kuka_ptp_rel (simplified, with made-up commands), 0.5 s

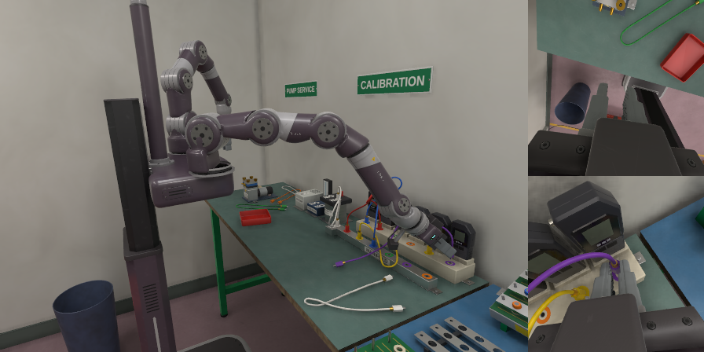R joints 33 86 -3 64 -36 -17 27, 637 -515 87, 70 -25 -67, -34 -94 -1, 12. L joints 42 -3 38 105 0 40 -36, 294 395 304, 0 0 -100, 10 -99 0, 23. Torso joints 822. Base. Camera -150 -1020 533, 40 88 -25, 91 -42 -5

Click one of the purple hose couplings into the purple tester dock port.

R: PTP_REL {A1 -0.09, A2 1.07, A3 0.26, A4 -1.37, A5 1.41, A6 0.24, A7 -1.08}
R: GRIP(0.0)
